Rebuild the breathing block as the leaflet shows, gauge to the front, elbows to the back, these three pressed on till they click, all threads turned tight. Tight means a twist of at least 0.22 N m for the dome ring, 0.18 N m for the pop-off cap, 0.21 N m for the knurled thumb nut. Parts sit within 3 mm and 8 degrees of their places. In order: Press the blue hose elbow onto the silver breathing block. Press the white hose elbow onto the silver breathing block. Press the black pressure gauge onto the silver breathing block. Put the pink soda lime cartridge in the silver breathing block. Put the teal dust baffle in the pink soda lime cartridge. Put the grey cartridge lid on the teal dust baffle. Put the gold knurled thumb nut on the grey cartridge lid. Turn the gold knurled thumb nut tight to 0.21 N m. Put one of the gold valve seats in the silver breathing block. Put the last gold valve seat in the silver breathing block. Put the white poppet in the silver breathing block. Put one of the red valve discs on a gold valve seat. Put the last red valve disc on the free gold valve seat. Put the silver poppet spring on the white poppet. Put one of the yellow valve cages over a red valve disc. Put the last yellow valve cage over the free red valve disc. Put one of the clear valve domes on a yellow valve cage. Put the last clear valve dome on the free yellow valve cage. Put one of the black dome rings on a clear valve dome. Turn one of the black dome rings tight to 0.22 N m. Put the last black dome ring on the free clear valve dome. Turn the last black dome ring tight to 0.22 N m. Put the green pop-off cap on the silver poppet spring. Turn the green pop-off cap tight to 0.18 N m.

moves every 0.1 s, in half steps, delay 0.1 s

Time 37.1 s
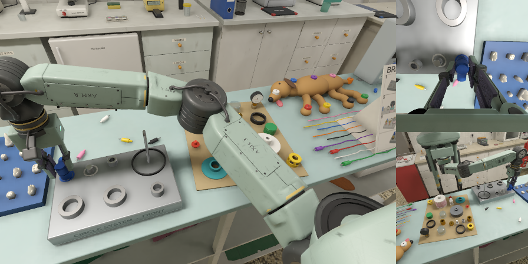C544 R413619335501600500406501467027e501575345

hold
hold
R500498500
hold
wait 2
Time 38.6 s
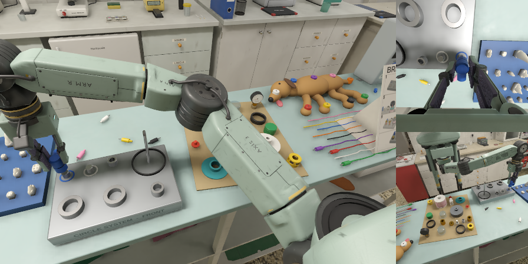C544 R413611335500600500406500467027e501571343

hold
R500500500
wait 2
R500502500
R500506500
R500508500
R500508500
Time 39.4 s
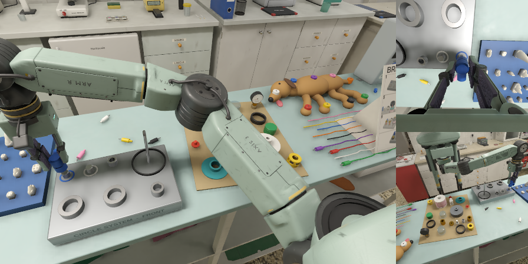C544 R413611335500600500406500467027e501571343

R500508500
R500508500
R500510500
R500510500
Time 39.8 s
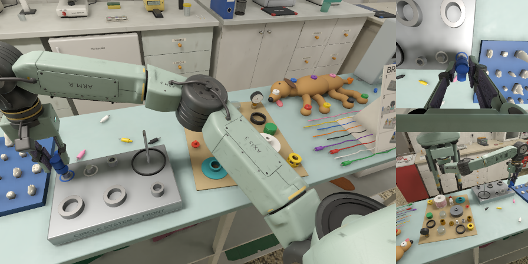C544 R413613335500600500406500467027e501572344

R500510500
R500510500
R500512500
R498512501
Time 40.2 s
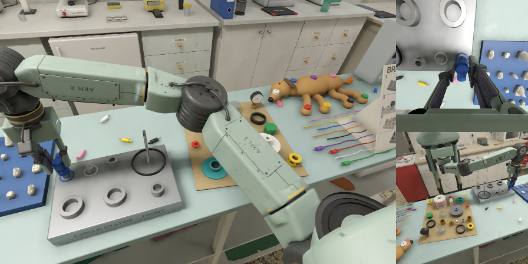C544 R413615335500600500406500467027e501573344

R498510501
R500510500
R500510500
R500512500
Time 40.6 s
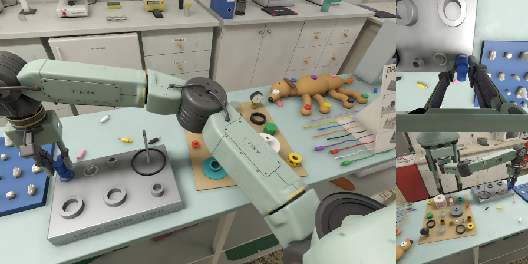C544 R413617335500600500406500467027e501574344

R500512500
R500512500
R500512500
R500512500
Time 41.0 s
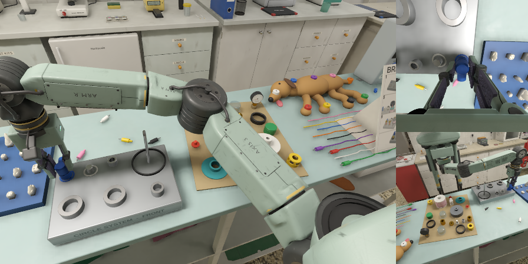C544 R413619335500600500406500467027e501575345

R500516500
R498520501
R498526501
R498530501
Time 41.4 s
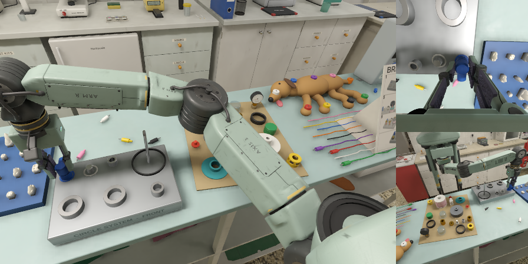C544 R413619335500600500406500467027e501576345

R498532501
hold
R498532501
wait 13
R498514501
R498498501
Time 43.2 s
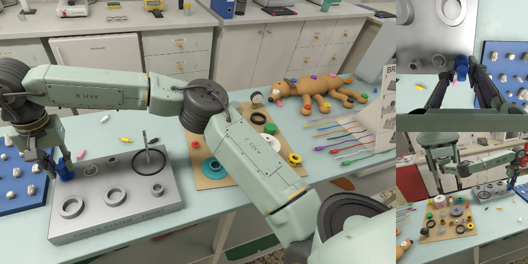C544 R413620335499600501406500467027e502576345

R498496501
R499496498
hold
hold
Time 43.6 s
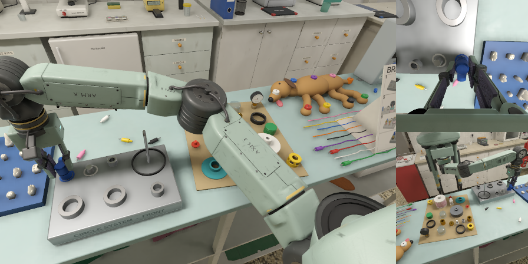C544 R413619335501600500406501467027e501575345

hold
hold
R500498500
hold
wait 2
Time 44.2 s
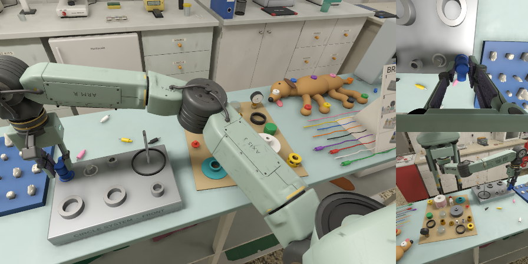C544 R413619335500600500406500467027e501575345

R500492500
R500484500
R500474500
R500468500
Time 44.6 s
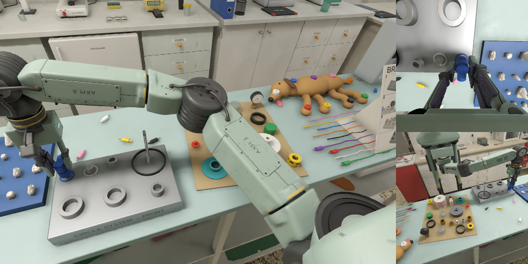C544 R413616335500600500406500467027e501574345

R500470500
R499478498
R499490498
hold
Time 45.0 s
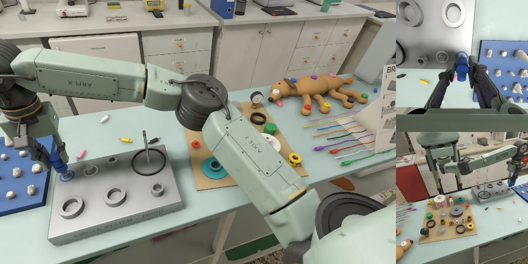C544 R413611335500600500406500467027e501571343

hold
R501500502
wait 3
R500502500
R500506500
R500508500500498500500
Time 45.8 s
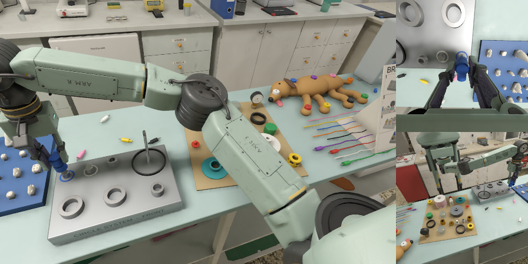C544 R413611335500600500406500467027e501571343

R500508500
R499508498
R499508498
R500508500
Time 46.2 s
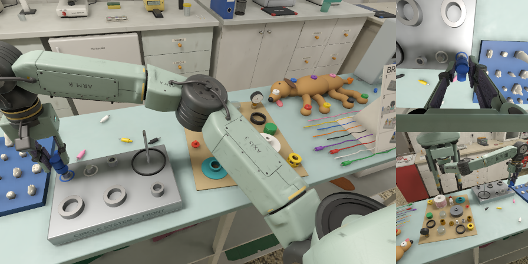C544 R413612335500600500406500466027e501572343

R502510499
R502512499
R500512500
R498510501
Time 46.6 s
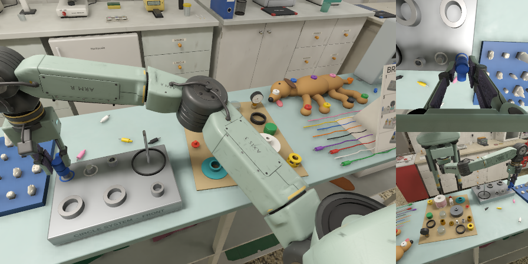C544 R413615335500600500406500466027e501573344

R500510500
R500510500
R500514500
R500514500
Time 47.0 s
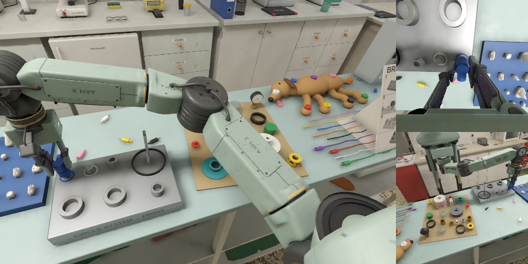C544 R413617335500600500406500466027e501574344

R500510500
R500510500
R500512500
R500512500
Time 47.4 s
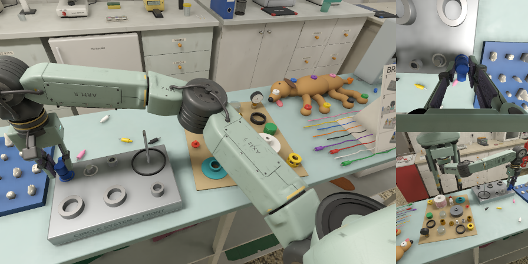C544 R413619335500600500406500466027e501575345

R499512498
R499516498
R499522498
R498526501
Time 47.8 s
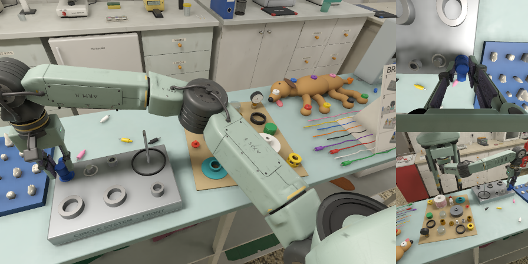C544 R413619335500600501406500466027e501575345

R498530501
R498532501
hold
hold
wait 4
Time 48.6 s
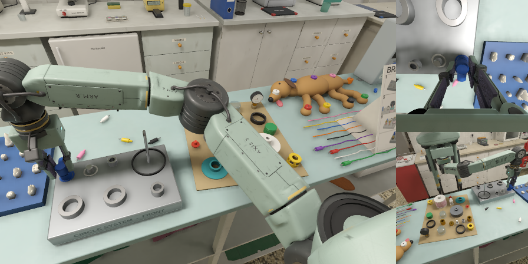C544 R413620335499600501406500466027e502576345

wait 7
R497514499
R497500499
R499496498
hold
hold
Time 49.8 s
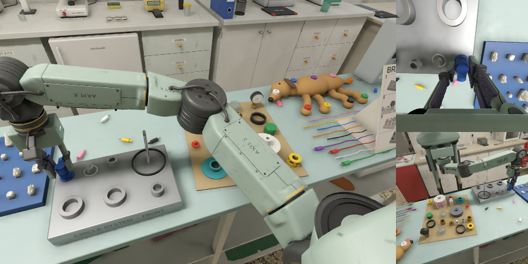C544 R413619335501600500406501466027e501575345

hold
hold
hold
R499498498
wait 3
R500500500
R500502500498498501500
R501504502
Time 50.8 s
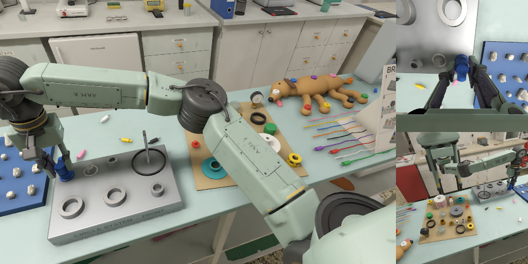C544 R413619335500600500406500466027e501575345

R500508500500498500500
R500512500
R500512500
R500516500
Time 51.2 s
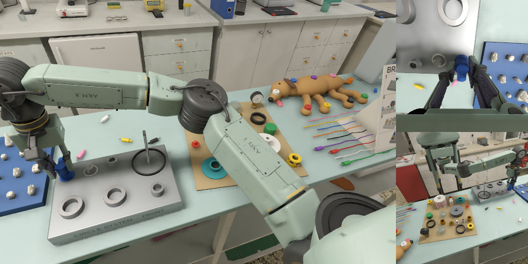C544 R413619335500600500407500464027e502575345

R498522501
R498526501
R498530501
R498534501
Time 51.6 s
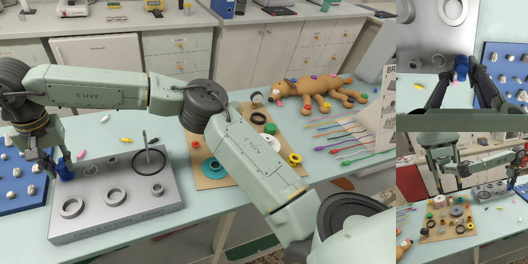C544 R413619335500600500407500465027e502576345

R498538501
R499542503
R497504502500500500500
R497502499499500498500
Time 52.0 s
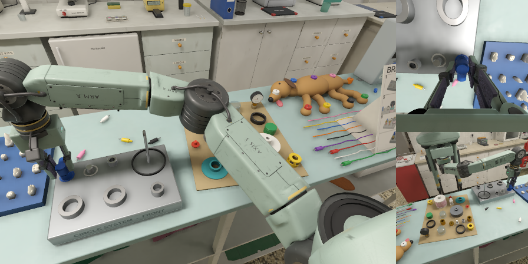C544 R413620336499600501406499465027e502576346

hold
hold
hold
hold
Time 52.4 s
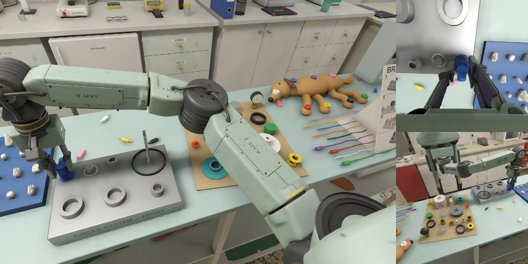C544 R413620336500600500406500465027e502576346

R499500498
R499496498
hold
hold
hold
R500500500500500500500
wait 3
R500500500500500500511
hold
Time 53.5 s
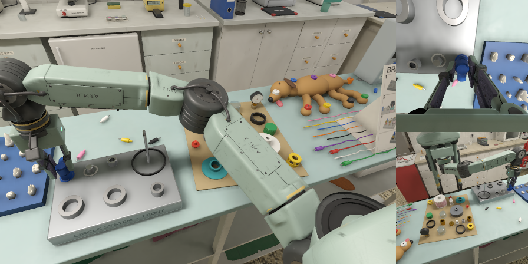C544 R413620336499600500406500465027e502575346

hold
R500500500
hold
hold
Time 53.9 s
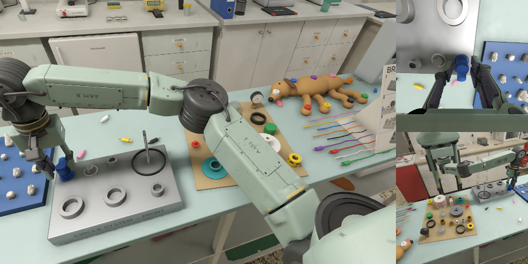C544 R413620336499600500406500465038e502575346

R500486500
R502470499
R505460497
R514460496
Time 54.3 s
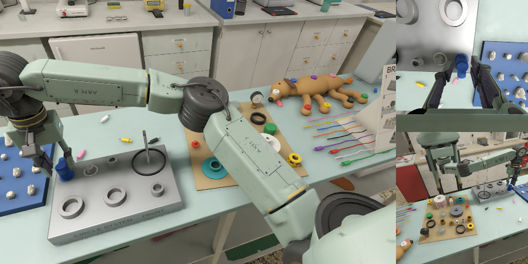C544 R413616335499600500406500465038e502574345

R540464493
R569470488
R594478487499502498500
R607484489499502498505
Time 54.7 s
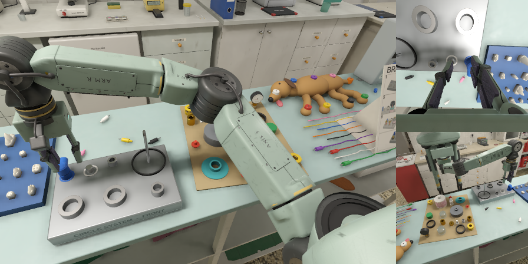C544 R424609334499600501406499465038e508570348

R615488491
R615490495
R616494500
R616498504499502498500
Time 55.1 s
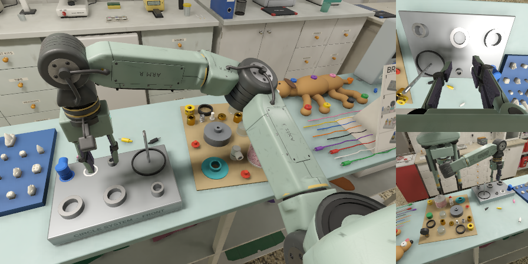C544 R447606332499600501406499465043e529568356

R616500509
R615500514498502497500
R613500520e616498500
R609502524e623488489
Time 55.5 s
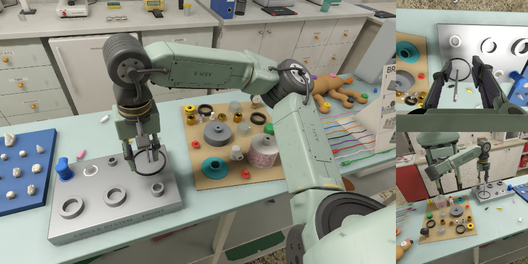C544 R471606334499600501406499467043e551569361

R610504531499502498500e623500484
R609504536e619502475
R607508542e620500463
R605508545e615506459
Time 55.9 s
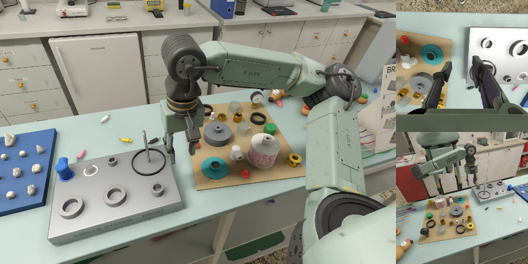C544 R493607341499600500405499467043e577569357

R604508551499502498500e610498447
R597512552e597506448
R596514558e591506442
R593518561e580506442
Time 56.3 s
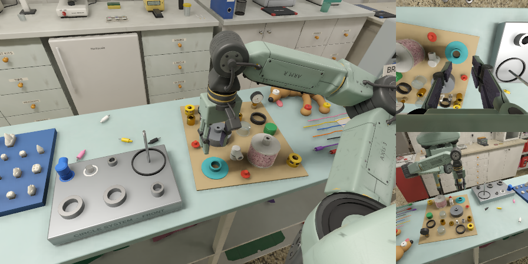C544 R515609352499600500405499468043e600570347

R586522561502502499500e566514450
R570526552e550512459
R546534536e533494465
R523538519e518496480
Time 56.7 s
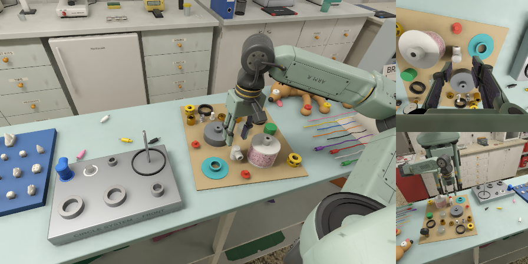C544 R531614363499600500405499469043e615572337

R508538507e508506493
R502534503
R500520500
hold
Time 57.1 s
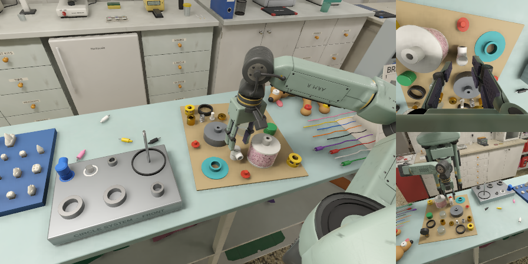C544 R533621365500600500405500469043e617573334

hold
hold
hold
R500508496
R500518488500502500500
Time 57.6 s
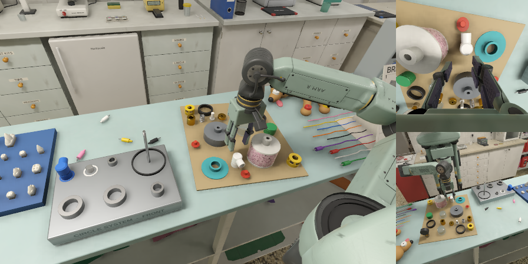C544 R533621365500600500405500469043e617573334

R502530487
R501538490
R500536493
R501526497
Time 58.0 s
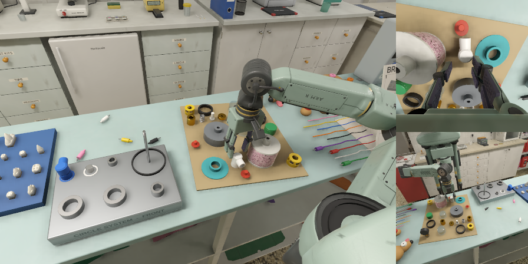C544 R533628362500600500405500470043e619576334

R500514500
R500504500
hold
R500500500500500500473
hold
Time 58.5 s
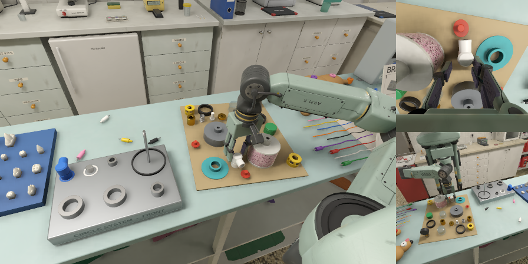C544 R533631362500600500405500470043e619578334

R500500500
hold
hold
hold
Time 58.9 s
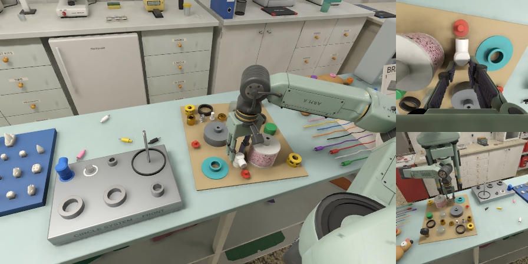C544 R533631362500600500405500470024e619578334

hold
hold
R500500500500500500527
hold
hold
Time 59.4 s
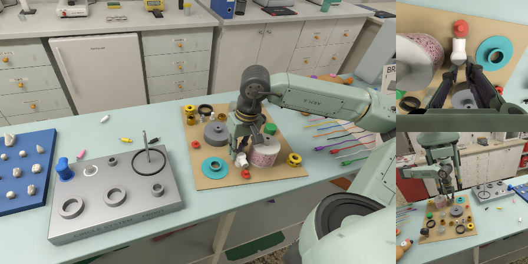C544 R533631362500600500405500470018e619578334

hold
hold
hold
hold
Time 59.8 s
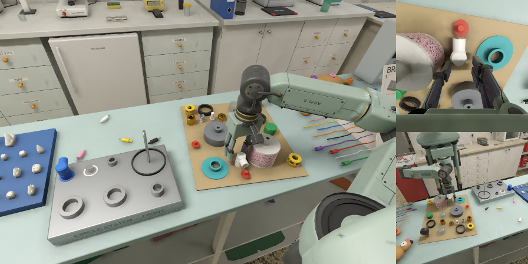C544 R533631362500600500405500470043e619578334

hold
R501496502
R499488503
R500476507
R499462510
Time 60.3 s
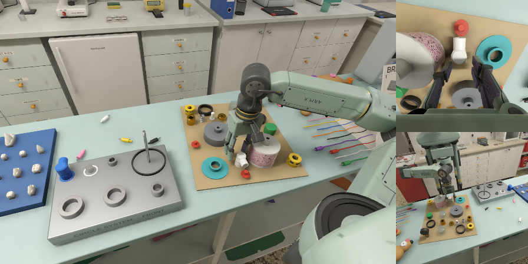C544 R533629363500600500405500470043e619577334

R500460512500498500500
R500470507
R499482505
hold
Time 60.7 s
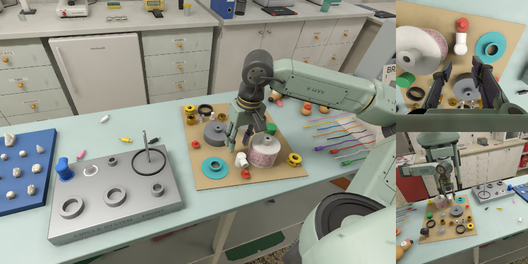C544 R533622365500600500405500469043e618574334

hold
hold
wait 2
R500488500
R502474499
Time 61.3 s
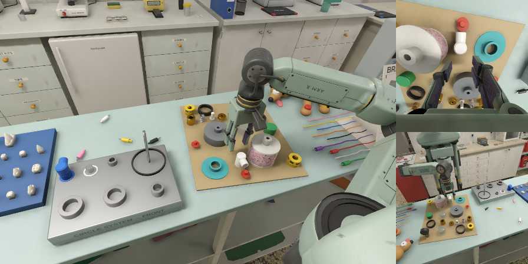C544 R533621365500600500405500469043e617574334

R502464496
R506464490500502500500
R511478475500506500500
R518496459500508500500
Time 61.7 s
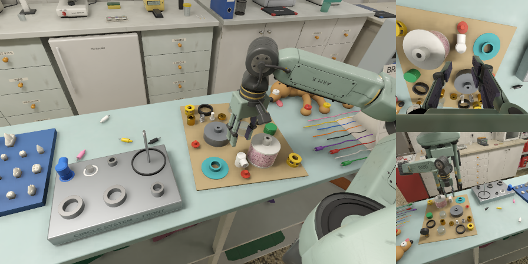C544 R534614363500600501405500470043e617571333

R515518466e521502476
R508532482
R501536495
R501530497
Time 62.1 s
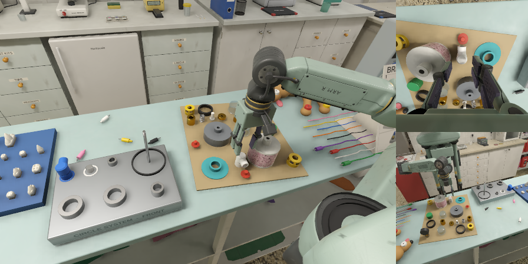C544 R536618357500600501404500473043e621571329

R499518498
hold
hold
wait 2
R501508502500502500500
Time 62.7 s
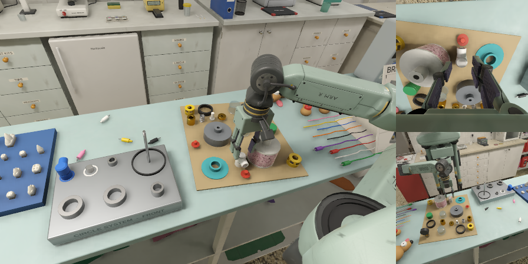C544 R536622357500600500404500473043e622573329

R503518501
R503530501
R503538501
R501538502
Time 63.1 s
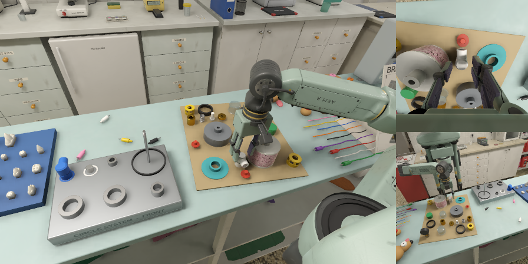C544 R536626357500600500404500473043e622575329

R501528502
R503514501500502500500
R503506501
hold
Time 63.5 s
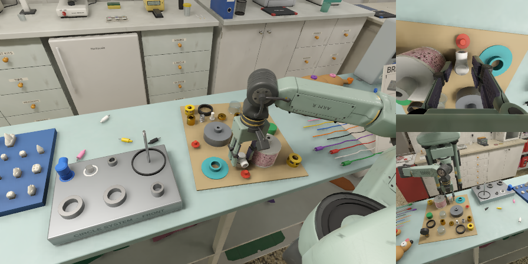C544 R536630357500600501403500474043e622577330

R503502501498500501473
hold
hold
hold
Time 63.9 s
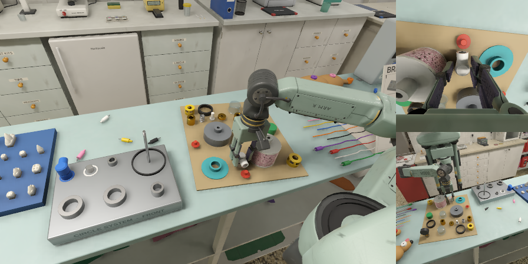C544 R537631357500600500403500474034e623578330

hold
hold
hold
hold
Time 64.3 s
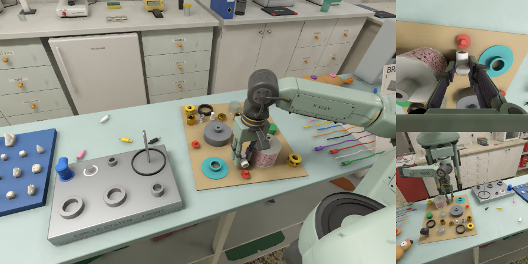C544 R537631357500600500403500474027e623578330

hold
hold
hold
hold
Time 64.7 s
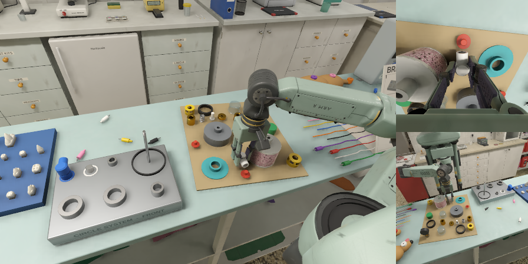C544 R537631357500600500403500474027e623578330

R500484500
R500466500
R500438500
R498416501
